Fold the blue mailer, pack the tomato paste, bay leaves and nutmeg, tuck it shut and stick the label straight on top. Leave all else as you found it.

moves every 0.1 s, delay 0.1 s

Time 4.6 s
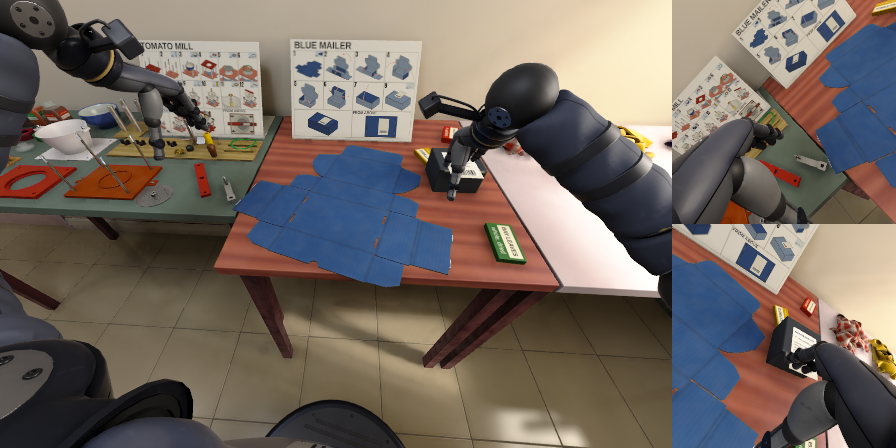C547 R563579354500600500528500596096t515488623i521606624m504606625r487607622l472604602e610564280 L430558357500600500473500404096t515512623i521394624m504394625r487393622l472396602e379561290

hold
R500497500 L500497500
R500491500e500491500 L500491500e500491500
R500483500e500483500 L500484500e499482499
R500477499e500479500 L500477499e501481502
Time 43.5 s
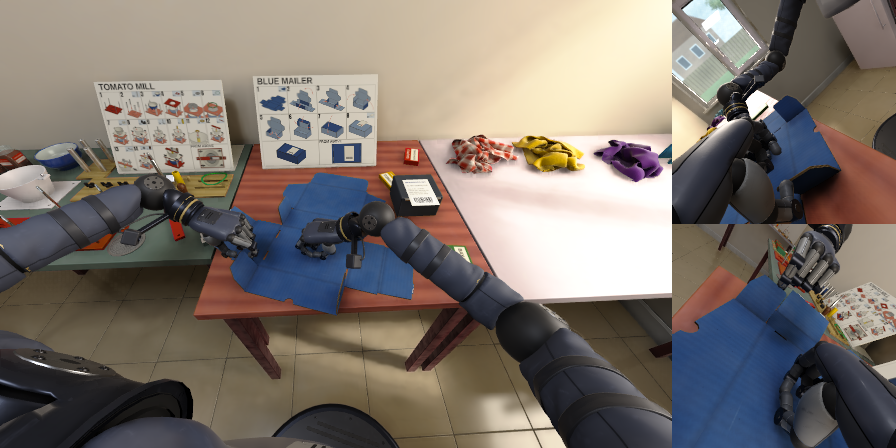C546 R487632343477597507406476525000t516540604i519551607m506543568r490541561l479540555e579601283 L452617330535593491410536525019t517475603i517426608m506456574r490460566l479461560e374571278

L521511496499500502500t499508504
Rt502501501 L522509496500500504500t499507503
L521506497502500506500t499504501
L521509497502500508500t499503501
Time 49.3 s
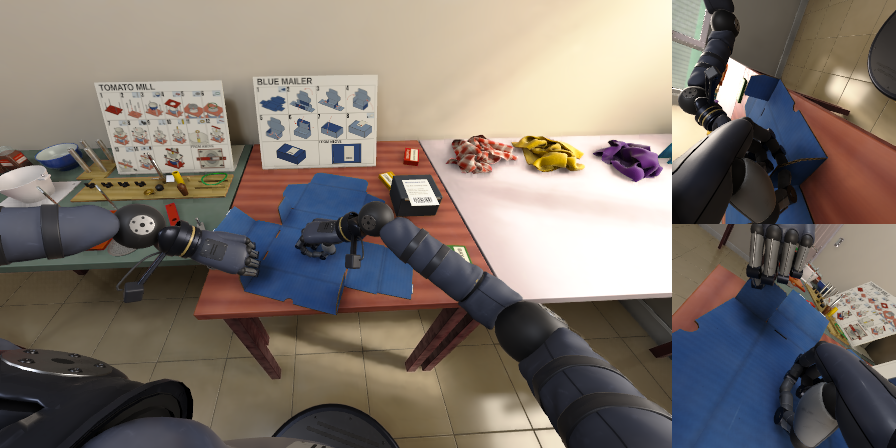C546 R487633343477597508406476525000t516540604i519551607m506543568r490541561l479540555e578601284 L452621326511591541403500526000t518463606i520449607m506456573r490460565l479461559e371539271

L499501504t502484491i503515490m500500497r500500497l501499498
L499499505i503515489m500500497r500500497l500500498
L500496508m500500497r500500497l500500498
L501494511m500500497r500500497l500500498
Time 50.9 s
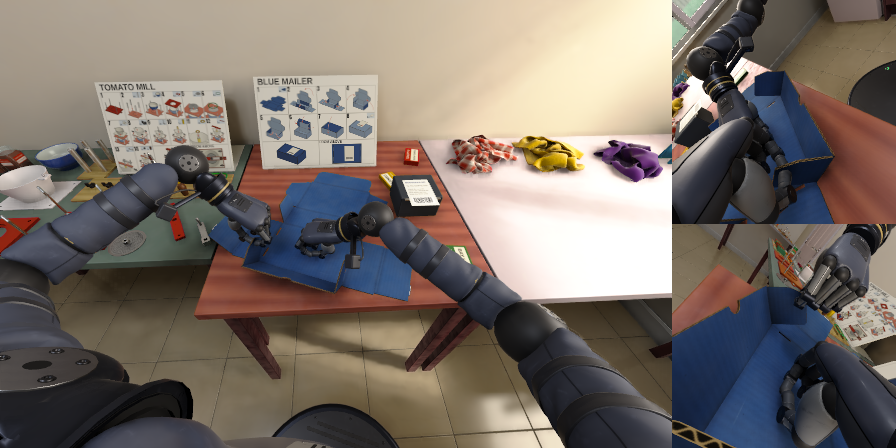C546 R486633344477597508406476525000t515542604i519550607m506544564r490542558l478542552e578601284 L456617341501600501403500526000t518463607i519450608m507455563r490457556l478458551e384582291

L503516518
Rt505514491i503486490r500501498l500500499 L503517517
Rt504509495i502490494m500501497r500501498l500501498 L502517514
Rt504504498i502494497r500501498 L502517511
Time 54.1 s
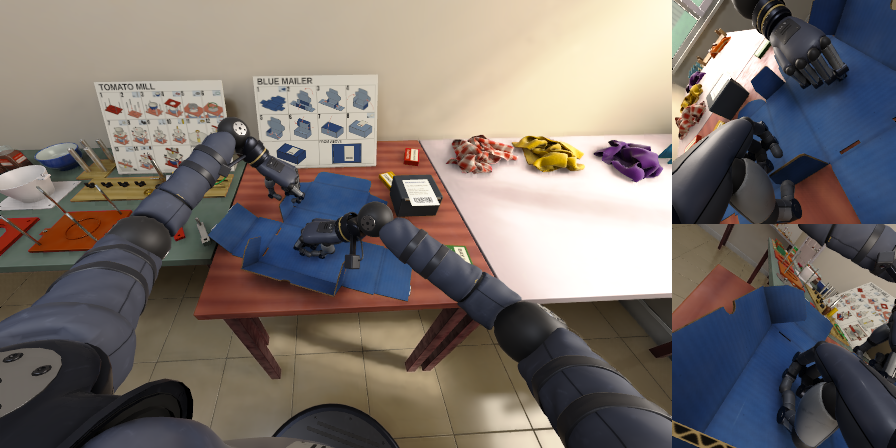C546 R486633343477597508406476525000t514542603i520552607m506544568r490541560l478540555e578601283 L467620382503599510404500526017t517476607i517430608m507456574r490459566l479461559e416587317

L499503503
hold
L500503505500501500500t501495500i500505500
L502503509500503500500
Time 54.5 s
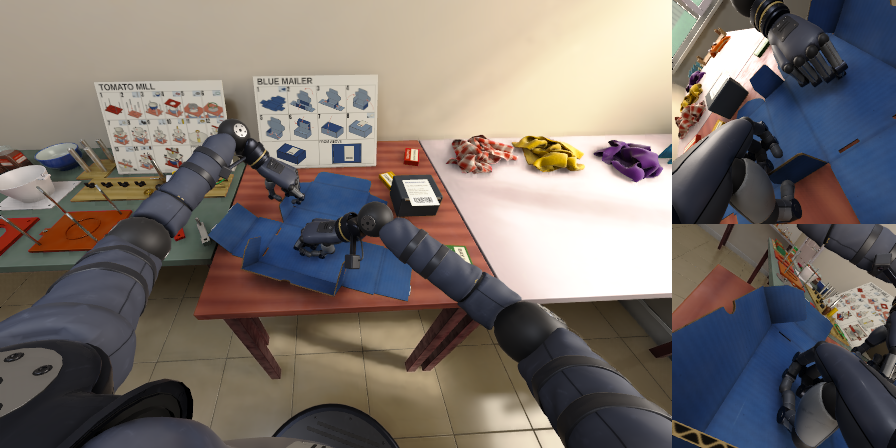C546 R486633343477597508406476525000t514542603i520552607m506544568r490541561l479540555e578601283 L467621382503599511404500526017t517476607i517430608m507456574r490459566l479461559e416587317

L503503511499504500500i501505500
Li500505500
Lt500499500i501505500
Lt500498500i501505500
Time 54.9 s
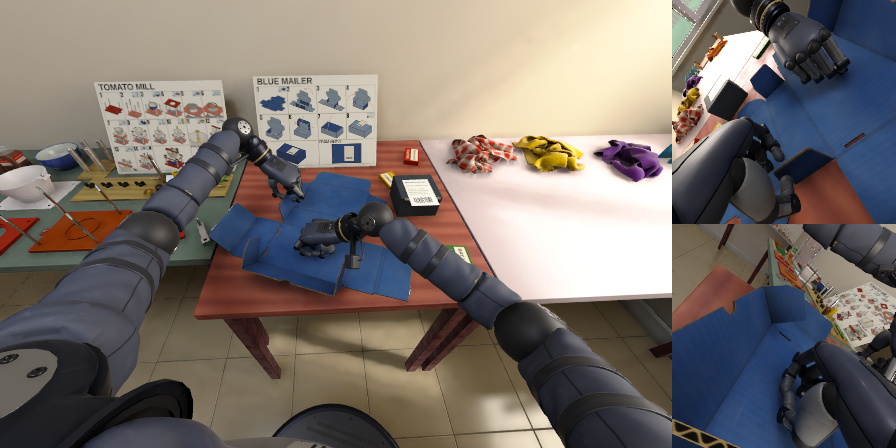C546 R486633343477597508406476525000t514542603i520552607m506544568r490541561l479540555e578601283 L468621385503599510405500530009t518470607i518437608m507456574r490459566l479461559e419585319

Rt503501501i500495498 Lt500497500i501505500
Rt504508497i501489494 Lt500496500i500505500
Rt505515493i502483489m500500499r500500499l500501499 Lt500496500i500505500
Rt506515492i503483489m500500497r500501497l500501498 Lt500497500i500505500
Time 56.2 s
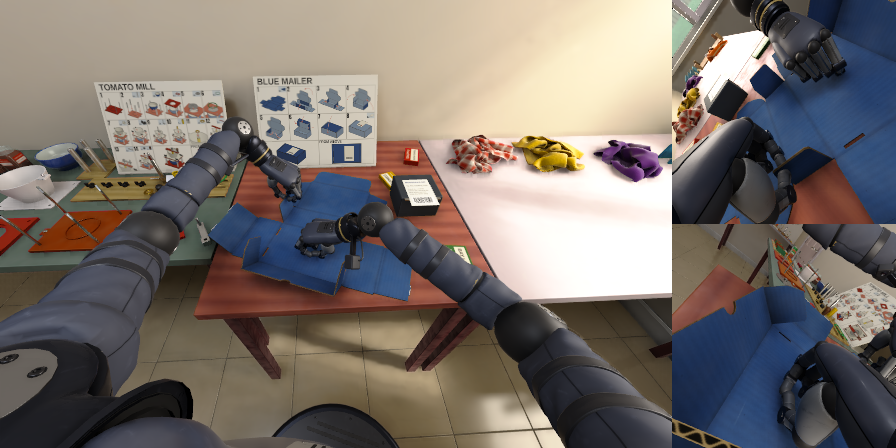C546 R486633343477597508406476525000t514542604i519550607m506545561r490543555l478543550e578601283 L468621385503599510405500530000t518463606i519449607m507456571r490459564l479461557e419585319

Rt503498501i500500501m500499504r500499502l501498502 L498501502m500500497l501499498
Rm500498505r500498504l501498504 L498498500m500500497r500500497l500500498
Ri500499500m500499505r500499504 L497496497m500500497l500500498e491497497
Rr500499503l501499503 L496494494
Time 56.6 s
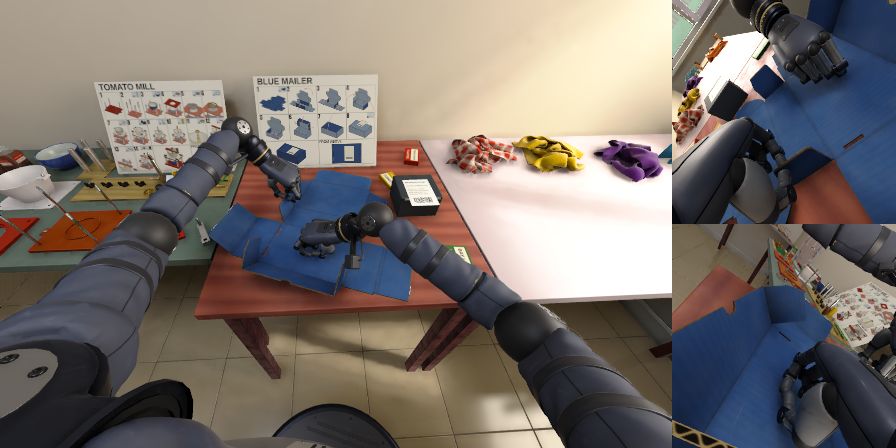C546 R486633343477597508406476525000t514542603i520552607m506544564r490542557l478541552e578601283 L468620384503599510405500530000t518463606i520449608m507456568r490459561l479460555e418585319

Rm500500502 L495494491t502484490m500500497r500499497l500499498
L495495489500500500500
Rm500500501 L495497488506500498500i504517488m500499498l500499498
L495498488513500495500t502484490m500499498r499499499
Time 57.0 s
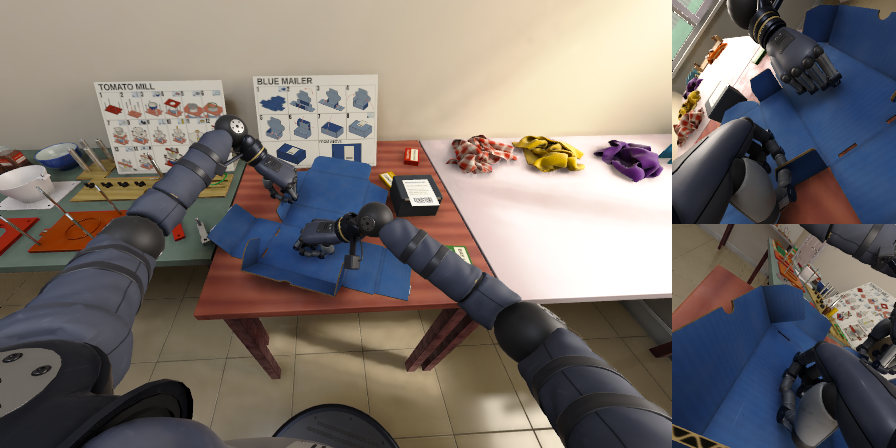C546 R486633343477597508406476525000t515542603i520552607m506544567r490541560l479540554e578601283 L467617379503599511405500530000t518462606i520449608m507456564r491459557l479459552e413586316

L494501487517500494500
L494504488518500494500
L494506488517500494500
L495509488516501495500
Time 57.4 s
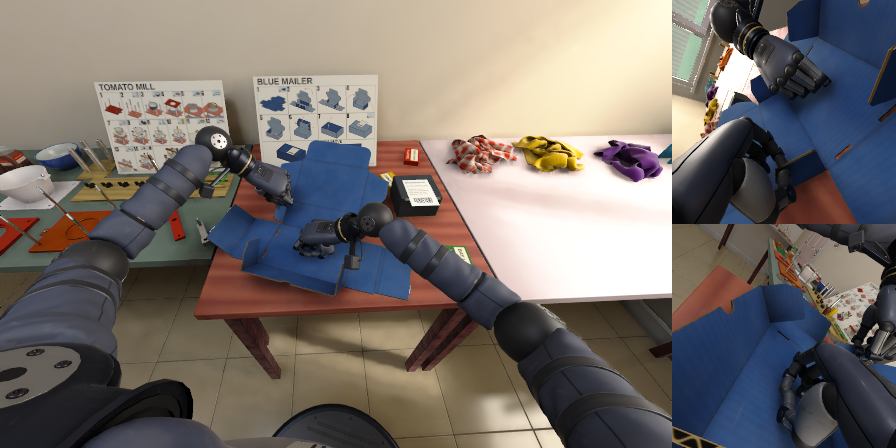C546 R486633343477597508406476525000t515542603i520552607m506544568r490541560l479540554e578601283 L465616375511593535404500530000t517463607i519449609m507455562r490458557l478459551e399589304

L495512487510501497500
L495514487
L494517488
Ri500498500 L494519488
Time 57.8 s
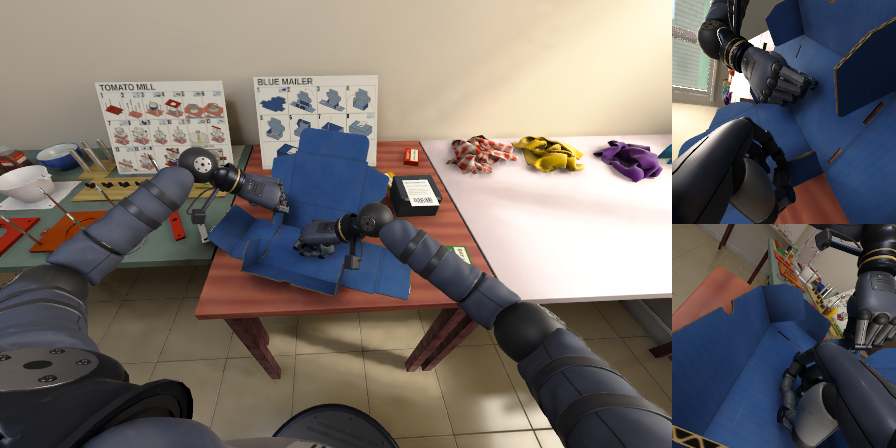C546 R486633343477597508406475525000t515542603i520553607m506544568r490541560l479540554e578601284 L464616369516585550405500530000t517463606i519449609m507455562r490458557l478459551e390590294

Rt503498502 L495520489
L495520491
L496519494
L497517497
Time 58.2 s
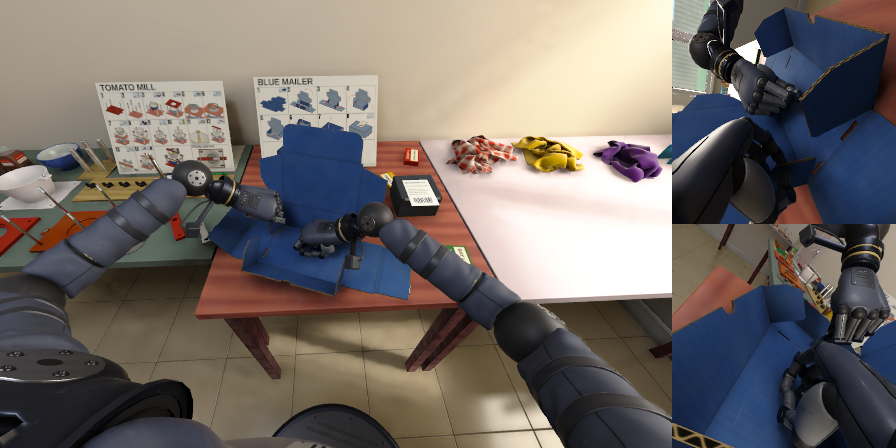C546 R486633344477597508406475525000t515543603i520553607m506544568r490541560l479540554e578601284 L462620363516585550405500530000t517463606i519449608m507455562r490458557l478459551e385588288

L498515500
L498513503
hold
hold
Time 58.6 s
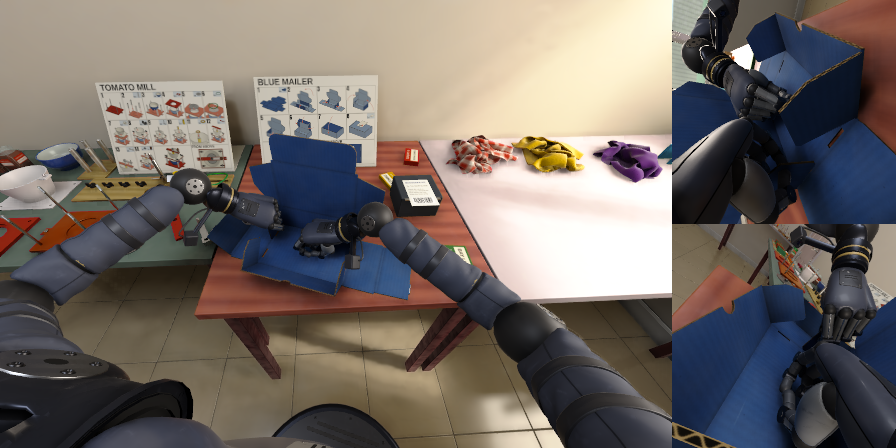C546 R486633344477597508406475525000t515543603i520553607m506544568r490541560l479540554e578601284 L461623361516585550405500530000t518463606i519449608m507455562r490458557l478459551e384588286

Rt503499502
hold
R501522501i500497500
R499508503498502502500t502493507i499503506m500500501r500500502l500500501
R496491506498504502500t499477518i496522516m500499504r500499503l500500502e503496502
R497472503499503503500t499464519i496537517m500500506r500498504e506489506 L500509505e500499501
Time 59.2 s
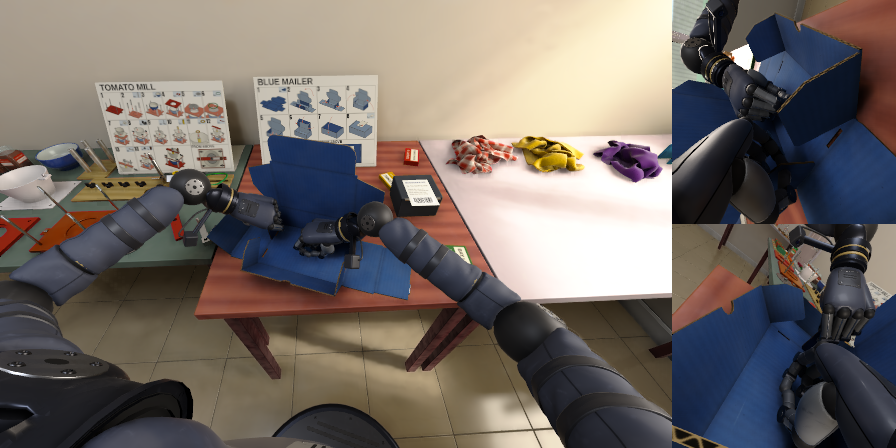C546 R486633343477597508406476526000t515542605i520552608m506544568r490541560l479540555e578601284 L461623360516585550405500530000t518463606i519449608m507455562r490458557l478459551e384588286

R500458497500502502500t498466514i496536511m500500505r500498503l500500502 Lt502484491i504517486r500499499l500499500
R504454492499502503500t501476505r500500502l500500502
R507455492496504504500t501489501r500500502
R510465493493507507500t501496500i500501500r500501501l500500502
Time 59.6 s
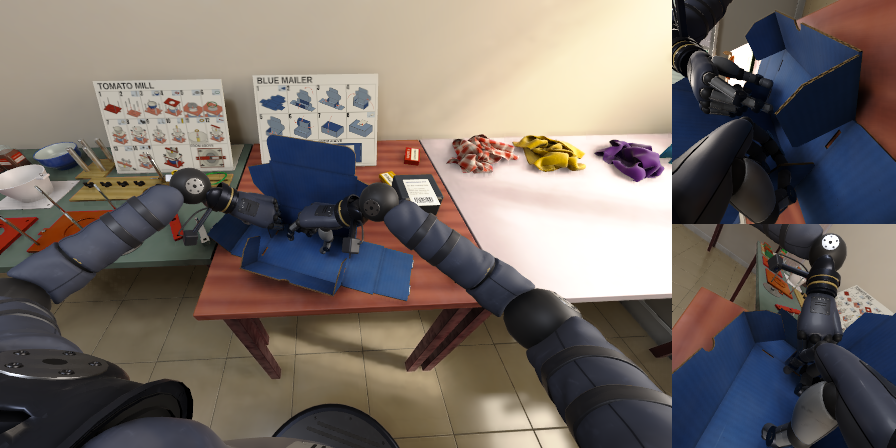C547 R486614341474596507409473531050t515502625i515592626m506544574r490540565l478540558e583593286 L461623360516585550405500530000t518463606i519449608m507455562r490457556l478458551e384587285

R512477494491509509500
R513486495490511510500
R513490496489511511500l501499501
R512493495489511511500
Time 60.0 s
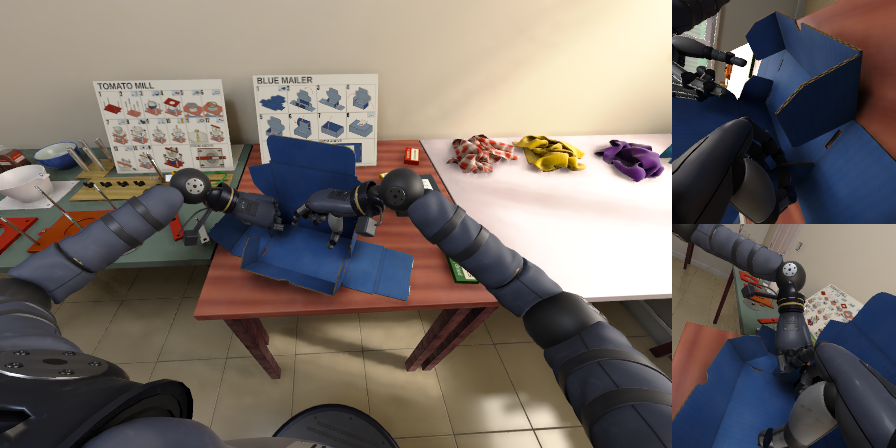C547 R491604338463593500417467546053t515501624i515593626m506544574r490540566l478540559e588594283 L461623360516585549405500530000t518463606i519449608m507455562r490457556l478458551e384587285

R512495496489511510500
R513496496490511510500
R513497496490511510500
R512497496489511510500
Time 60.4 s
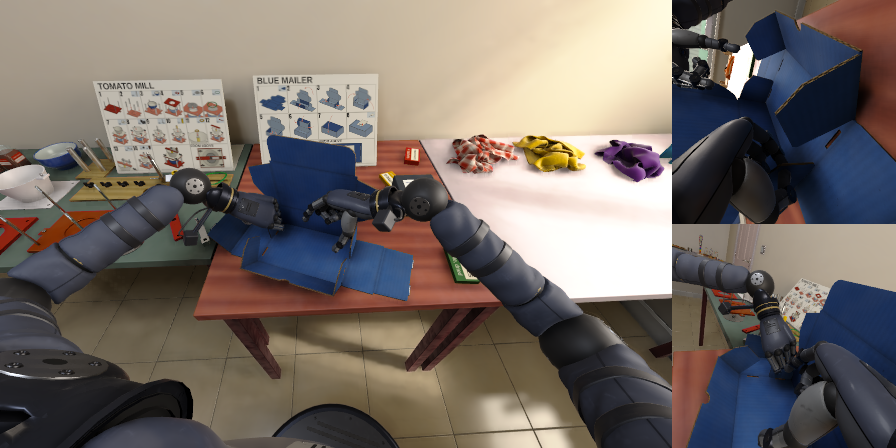C547 R496601335448585493432464564053t515501624i515593626m506544574r490540566l479539560e594599277 L461623360516585549405500530000t518463606i519449608m507455562r490457556l478458551e384587285

R511498496489510510500
R512498496490510510500
R512498496490511510500
R512498496490511510500
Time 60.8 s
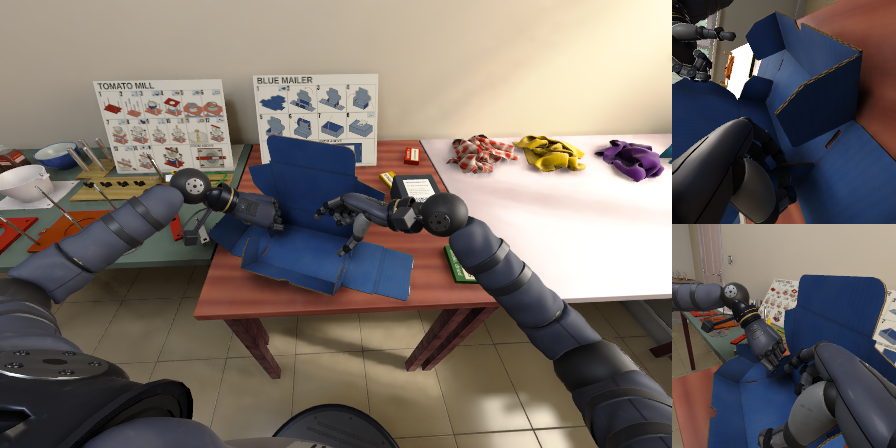C547 R501598333432573490452467581053t515501624i515593626m506544574r490540566l479539560e599606267 L461623360516585550405500530000t518463606i519449608m507455562r490457556l478458551e384587285

R512497496490511510500
R512498495489511510500
R511498496489511511500
R510499496490511511500
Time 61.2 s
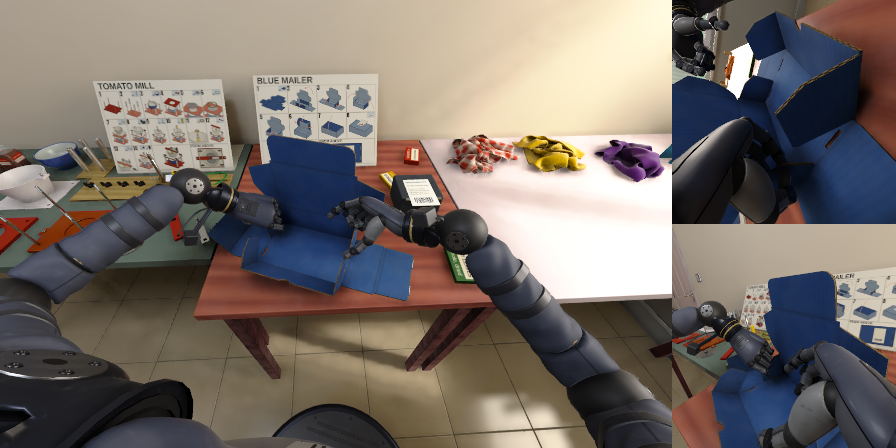C547 R506597330422562492469474592053t515501624i515593626m506544574r490540566l479539560e601609261 L461623360516585550405500530000t518463606i519449608m507455562r490457556l478458551e384587285

R510499497490511510500
R510500498489511510500 Lt502484492
R509501498489511510500
R508502498490510510500
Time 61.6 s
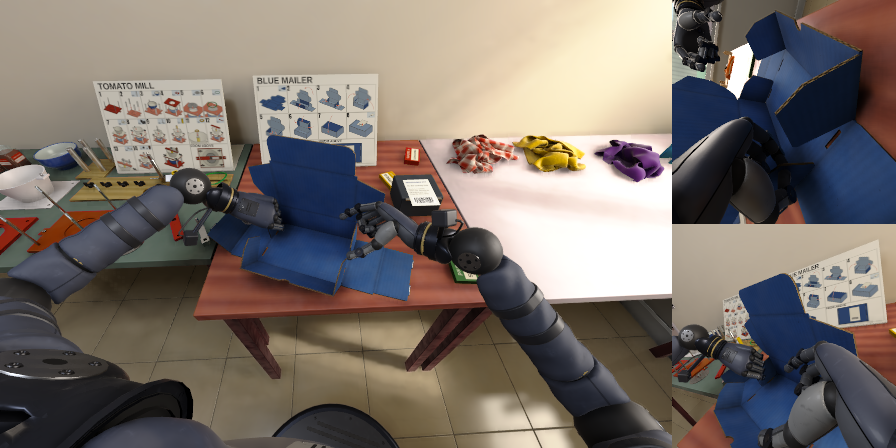C547 R510595329412547497489485598053t515501624i515593626m506544574r490540566l479539560e602615253 L461623360516585550405500530000t518463606i519449608m507455562r490457556l478458551e384587285

R508502500490511510500
R506504502490511510500
R504506503490511510500
R502509506490511510500
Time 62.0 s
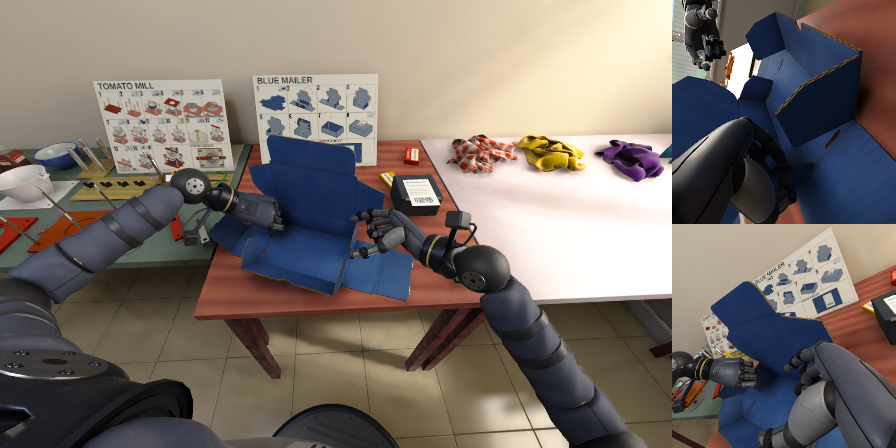C547 R513595329406533507507501600053t515500624i515593626m506544574r490540566l479539560e598621245 L461623360516585550405500530000t518463606i519449608m507455562r490457556l478458551e384587285

R500512509489511510500
R498516511490510510500
R497520513491509509500
R496521513494506505500e486507496
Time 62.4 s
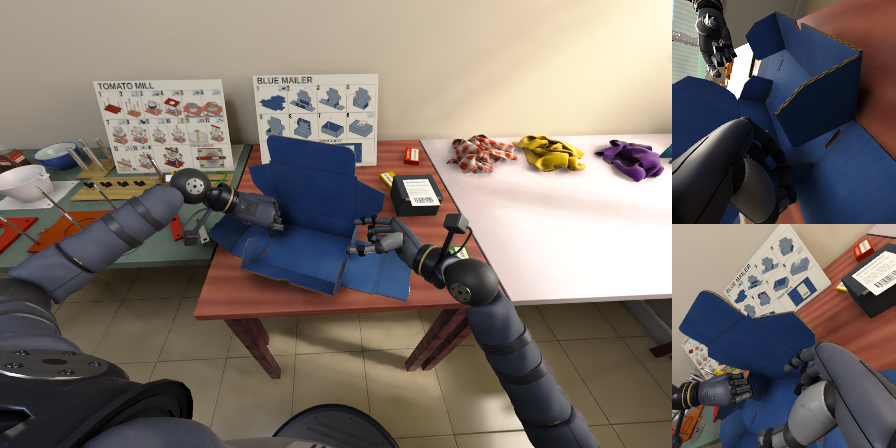C547 R513600332404520518522518596053t515500624i515593626m506544574r490540566l479539560e589627240 L461623360516585550405500530000t518463606i519449608m507455562r490457556l478458551e384587285

R495519512
R497512508
hold
hold
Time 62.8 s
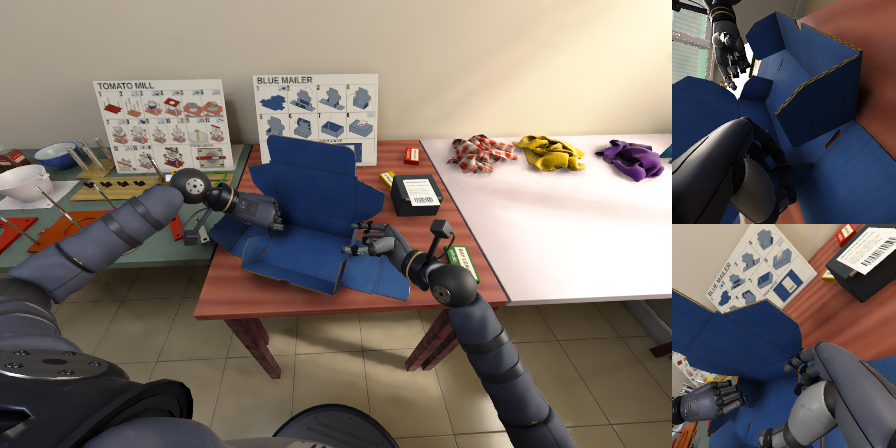C547 R512607337404517522526524594053t515500624i515593626m506544574r490540566l479539560e585629239 L461623360516585550405500530000t518463606i519449608m507455562r490457556l478458551e384587285

hold
Lt502484493i504517485
hold
R499501502
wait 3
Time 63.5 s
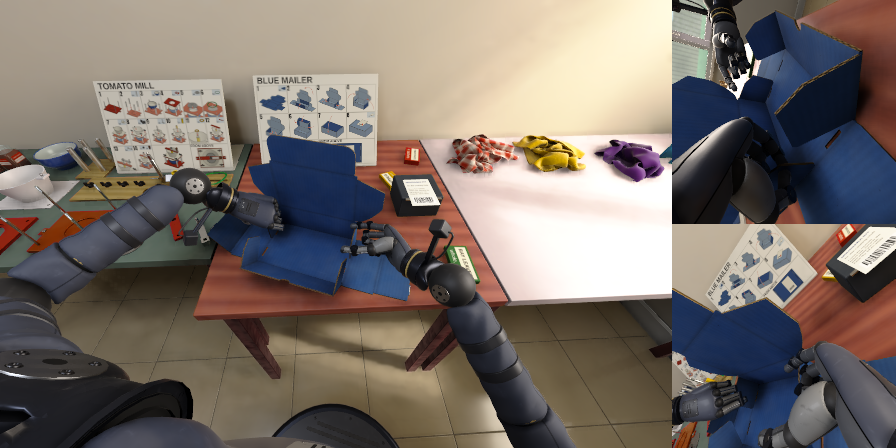C547 R512607337404517522526524594053t515500624i515593626m506544574r490540566l479539560e585629239 L461623360516585550405500530000t518463606i519449608m507455562r490457556l478458551e384587285

R499506503
R499510505
R499511504
R499510502
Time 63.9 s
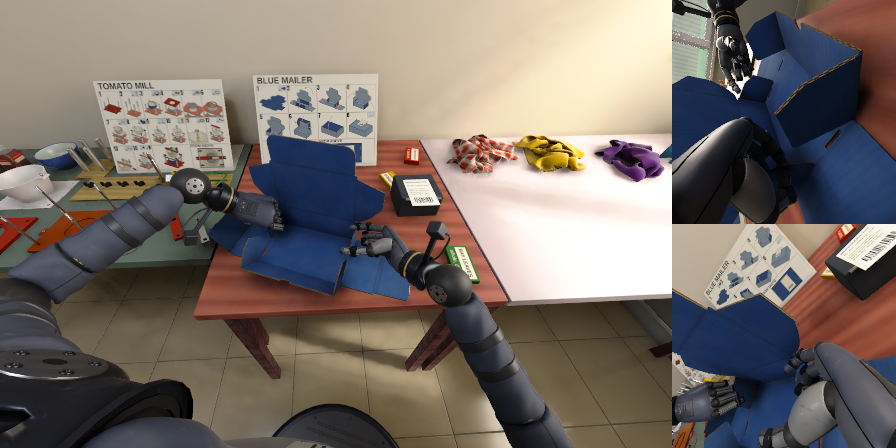C547 R511610338404517522526524594053t515500624i515593626m506544574r490540566l479539560e585629239 L461623360516585550405500530000t518463606i519449608m507455562r490457556l478458551e384587285

R500510501
R500511501
Ri497501499
R500508501i497502499
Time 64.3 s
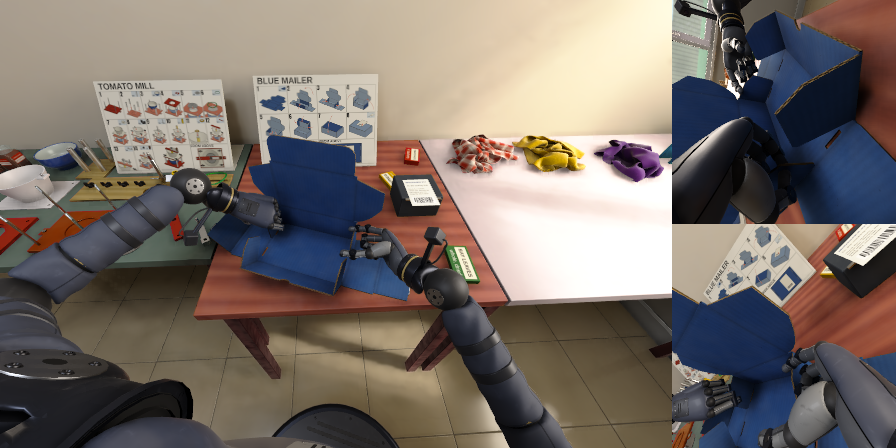C547 R511612338404516522526523594052t515500624i519591626m506544574r490540566l479539560e585630238 L461623361516585550405500530000t518463606i519449608m507455562r490457556l478458551e384587285

Ri495503499
Ri494504499
Lt502488495i503514489
Ri493504499 L500506501t501496499i501505497
Ri494504499 L500505501t500501500i500499500
R500507501497500500500 L500503501t500502500i500498500
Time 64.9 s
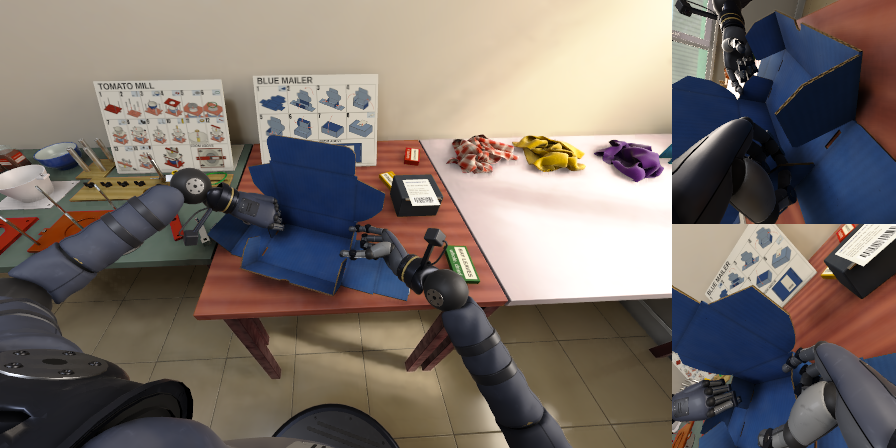C547 R511612338404516523526522594052t515500624i518591626m506544574r490540566l479539560e585630238 L461623360516585549405500530000t517463606i519449608m507455562r490457556l478458551e384587285

Ri493504498 L500499501t500504501i499496500
L499491499t500505501i499496500
Ri492505498 L498482495t500511500i498485500m500501505r500502504l501502503
Ri492506498 L495476487496500501500t499511500i498485500m500501506r500501504l500501503
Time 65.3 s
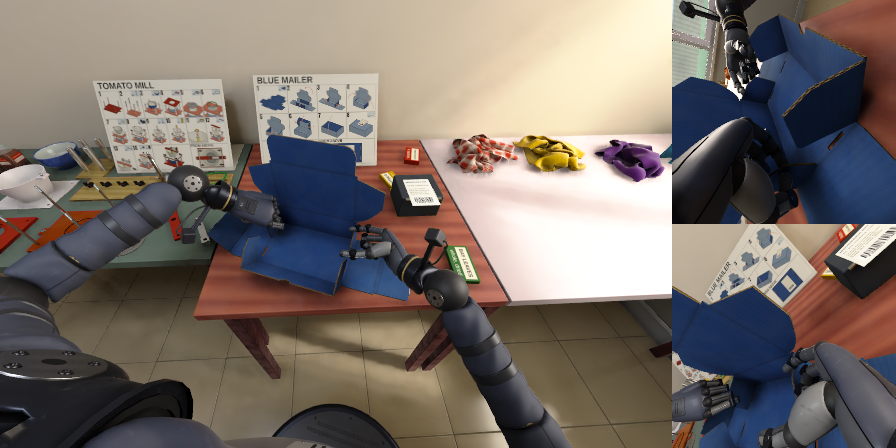C547 R511612338404516523526521594052t515500624i517591626m506544574r490540566l479539560e585630237 L461620359516586549405500530003t517468607i519445608m507455563r490457556l478458551e383586285

Ri491506498 L493475480491500503500t500506500m499499507r500502507l500501504
L491479477488500504500t500501500m499500506l500501502
L491488475485500505500m500500505r500500504l501502504
Ri492505498 L491500476486500504500m500501504r500500502l501501504
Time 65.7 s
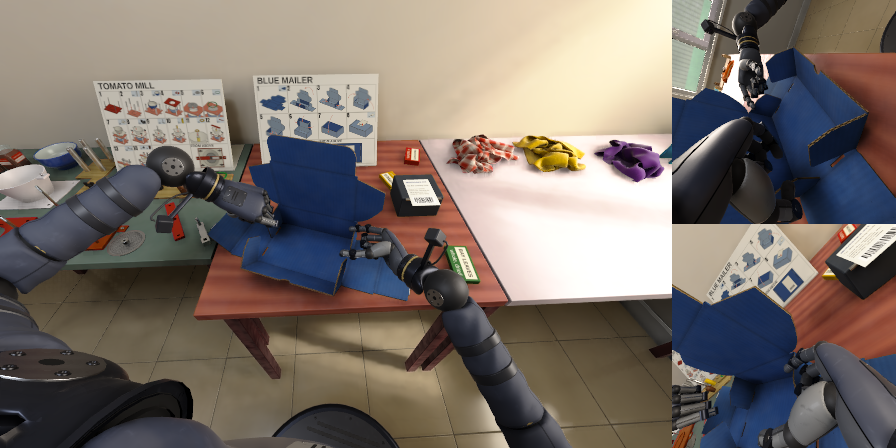C547 R511611338404516523526521594052t515500624i516592626m506544574r490540566l479539560e585630238 L457610350511592537405500530017t517476607i517431608m506456571r490460563l478460555e380578284

Ri492505498 L492511479490500503500r500500502
L494517485495500502500l500500502
L497517491r500500501
Ri492505498 L499511497499500500500
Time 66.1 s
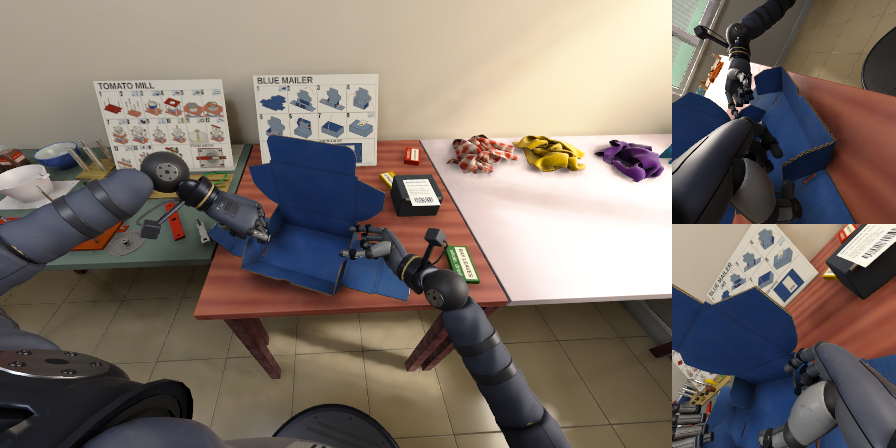C547 R511611338404516523526521594053t515500624i515593626m506544574r490540566l479539560e585630238 L454615341507596525405500530017t517476606i517431608m506457574r490460565l479461559e377573281

L500504500
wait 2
Ri492505497
hold
L501500501
L502499499
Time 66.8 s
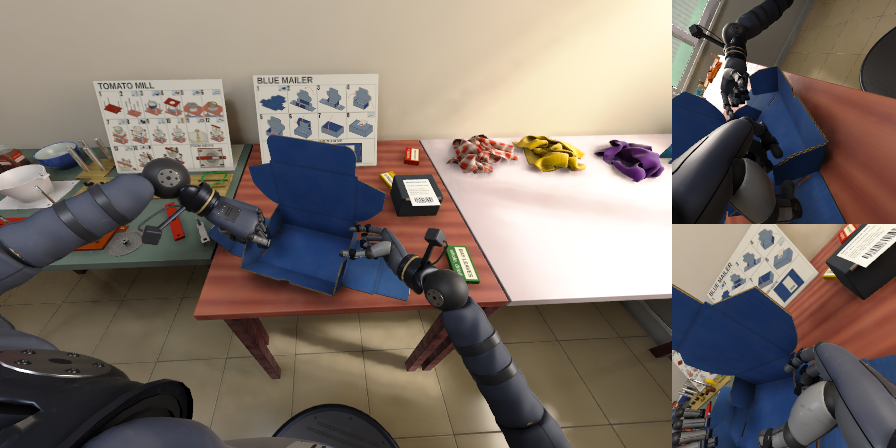C547 R511611338404516523526521594052t515500624i515592625m506544574r490540566l479539560e585630238 L454617340508597525405500530017t517476606i517431608m506457574r490460566l478461559e376573280

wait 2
Ri492506498
hold
Lt500497500i500504500
Lt500495500i500505500
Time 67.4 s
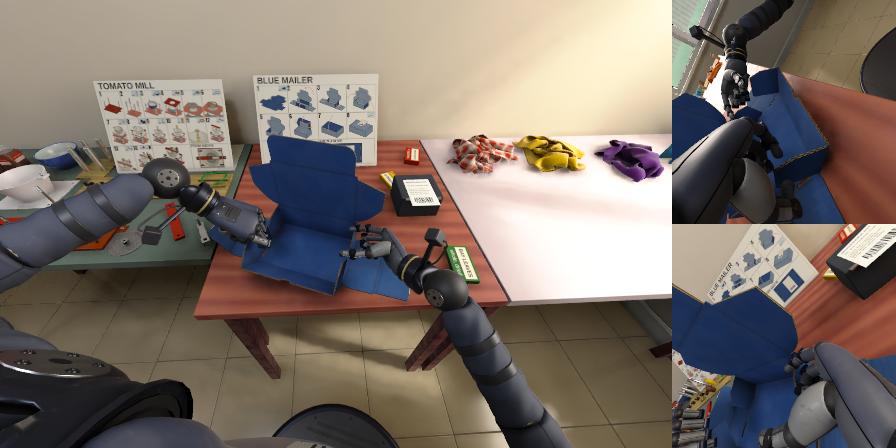C547 R511611338404516523526521594053t515500624i515593625m506544574r490540566l479539560e585630238 L454616339508597525405500530017t517475606i517431608m506457574r490460566l478461559e376572280

L501501502i501505500
Li501506500
Lt500498500i501506500
Li500506500
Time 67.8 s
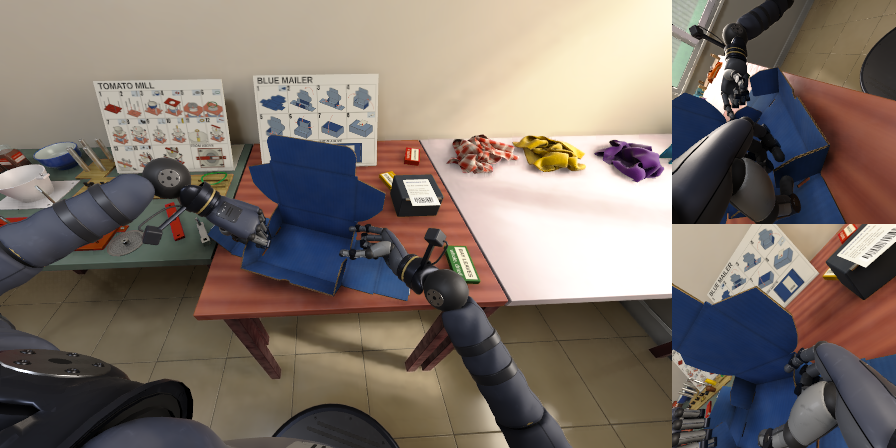C547 R511611338404516523526521594053t515500624i515593625m506544574r490540566l479539560e585630238 L454616339508597525405500530008t517471606i518437608m506457574r490460566l478461559e376573280

Lt500498500i500506500
Lt500497500i500506500
Lt500496500i501506500
Lt500496500i501506499
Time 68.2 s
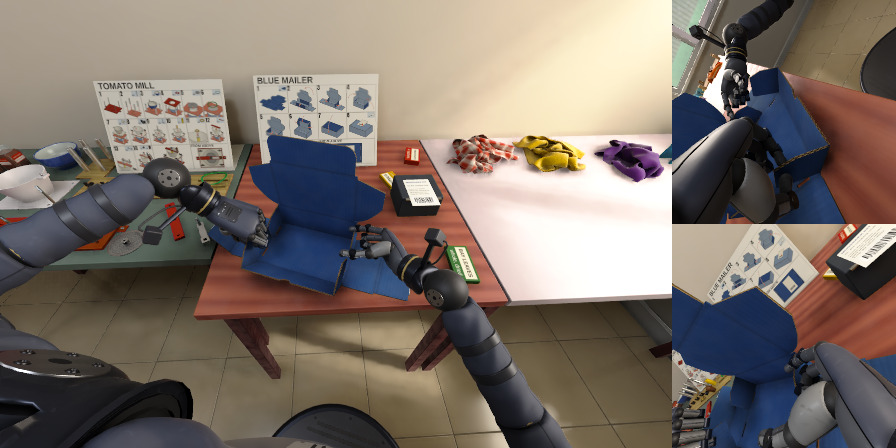C547 R511611338404516523526521594053t515500624i515593625m506544574r490540566l479539560e585630238 L454616339508597525405500530002t517468607i518444609m506457574r490460566l478461559e376573280

Lt500496500
Lt500496500
Lt500501499
Lt501496496i501506496m500500499r500500499l501500499
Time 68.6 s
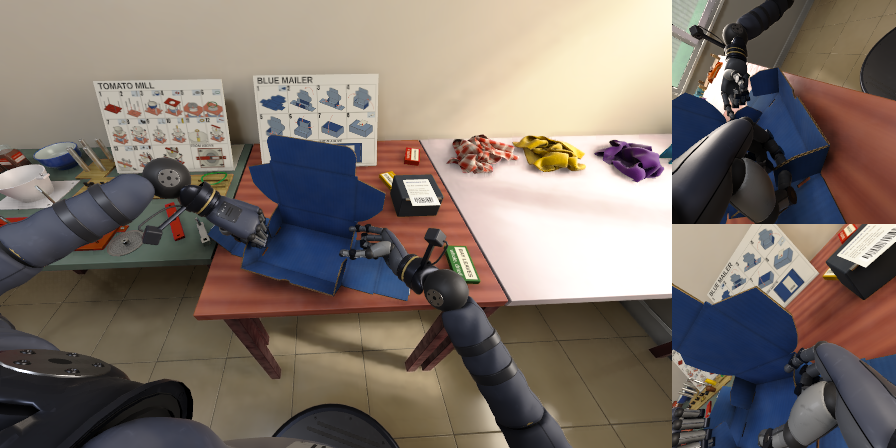C547 R511611338404516523526521594053t515500624i515593625m506544574r490540566l479539560e585630238 L454616339508597525405500530000t517464607i519448608m506457574r490460566l478461559e376573280

Lt502489493i503512492m500500497r500500497l501500497
Ri492506498 Lt502484491i503515489
Li503514490m500500497r500500497
Lt502483491i504515489m500500497r500500497l501500498
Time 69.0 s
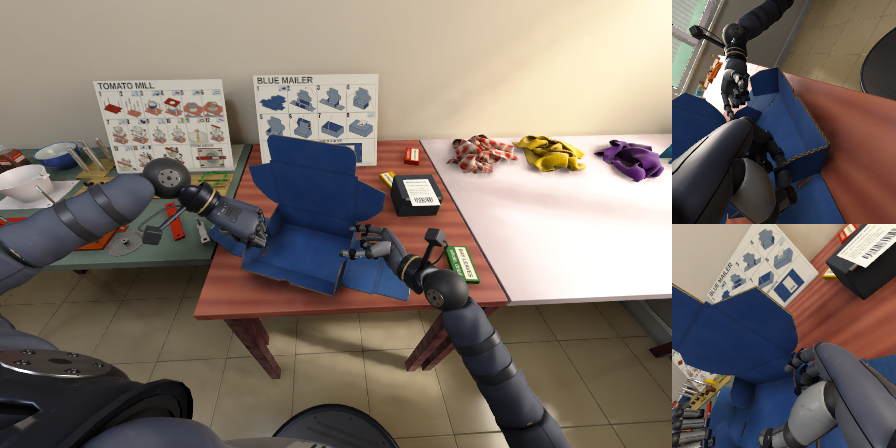C547 R511611338404516523526521594053t515500624i515593626m506544574r490540566l479539560e585630238 L454616339508597525405500530000t518464606i520450608m506457571r490460563l479461557e376573280

Lm500500497l501499498
Lm500500497r500500497l500500498
Li504516488m500500497l500500498
Ri492505498 Lt502484490m500500497r500499497l500500498
hold
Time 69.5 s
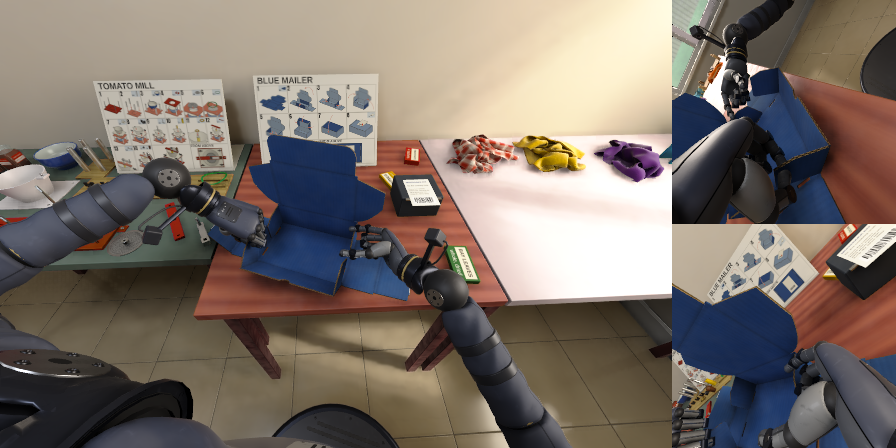C547 R511611338404516523526521594053t515501624i515593626m506544574r490540566l479539560e585630238 L454616339508597525405500530000t518463606i519450608m506456567r490460560l479461554e376573280

Lm500500497r500499498l500499498
hold
hold
Ri493505497 L501503505499500500500m500499499r499499499l500499499
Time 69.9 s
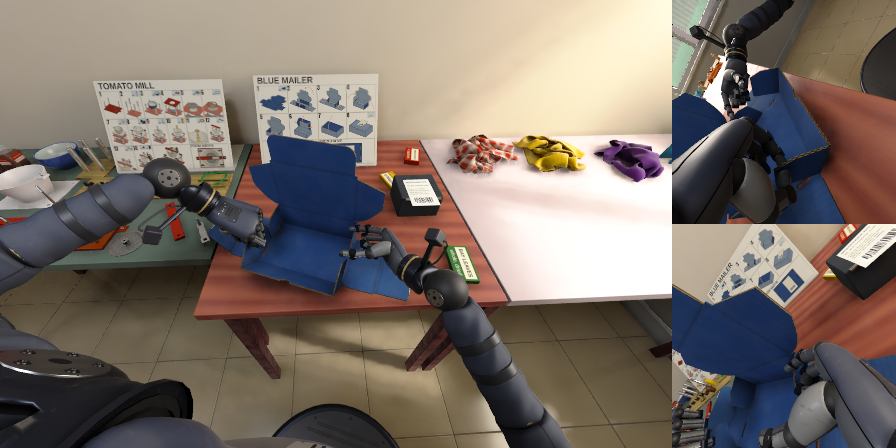C547 R511611338404516523526521594053t515501624i515593626m506544574r490540566l479539560e585630238 L454616339508597525405500530000t518463606i519450608m506456563r490459557l479460552e376573280

L502505509498500501500
L503506512497500501500
L504508514496500502500
L505510515494500502500
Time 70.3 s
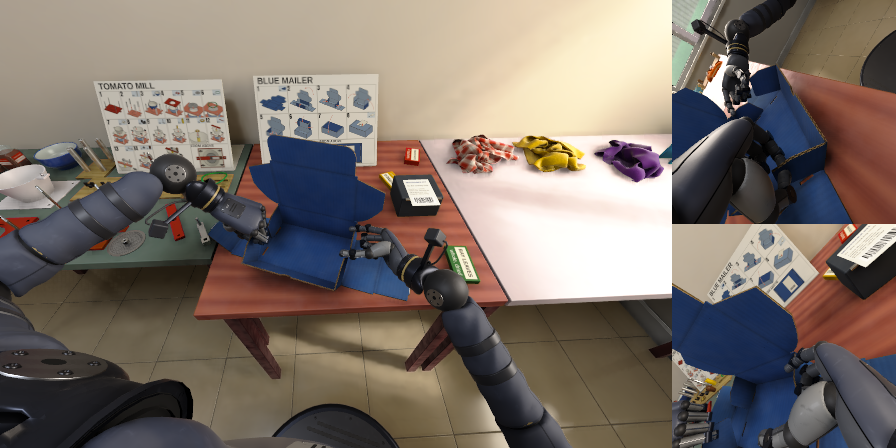C547 R511611338404516523526521594053t515500624i515593625m506544574r490540566l479539560e585630238 L455617343507597522405500530000t518463606i519450608m506455563r490458556l478459551e379577283

L505511515493500502500
L505512515493500503500
L505512514494500503500
R501512501500500498500 L504513514494500502500
